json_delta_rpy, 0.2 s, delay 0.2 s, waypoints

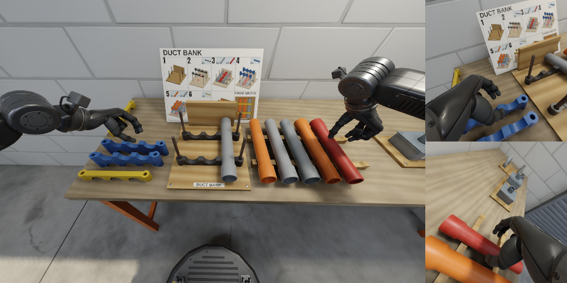R 506 -433 95, -1 7 -100, -1 -100 -7, 49, tips 15 15 125, 24 79 125, 6 79 126, -10 40 66, -22 39 59. L 496 270 104, -1 -44 -90, -100 3 0, 29, tips 15 -25 124, 23 -69 126, 6 -69 125, -10 -40 66, -21 -39 60. Base. Head 1 39. Camera 167 1 450, 66 1 -75, 1 -100 0

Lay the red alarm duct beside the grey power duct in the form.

{"right": {"position": {"x": -2.5, "y": 0.3, "z": -35.0}, "rotation": {"roll": 0.2, "pitch": -0.1, "yaw": 0.4}, "thumb": {"thumb_x": -0.1, "thumb_y": 0.3, "thumb_z": 0.0}, "index": {"index_x": 0.0, "index_y": -0.2, "index_z": 0.0}, "middle": {"middle_x": 0.0, "middle_y": -0.2, "middle_z": 0.0}, "ring": {"ring_x": 0.0, "ring_y": 0.0, "ring_z": 0.1}, "little": {"little_x": 0.0, "little_y": 0.3, "little_z": -0.9}}, "left": {"position": {"x": 0.0, "y": -0.1, "z": 0.0}, "grip": 0.31, "thumb": {"thumb_x": 0.1, "thumb_y": 0.8, "thumb_z": 0.3}, "index": {"index_x": -0.2, "index_y": -0.3, "index_z": -0.1}, "middle": {"middle_x": -0.3, "middle_y": -0.6, "middle_z": 0.0}, "ring": {"ring_x": 0.0, "ring_y": -0.1, "ring_z": 0.1}, "little": {"little_x": 0.2, "little_y": 0.0, "little_z": 0.1}}, "base": {"forward": 0.6, "left": -0.7, "turn_left": 0.0}, "head": {"pan": -0.1, "tilt": -0.1}}
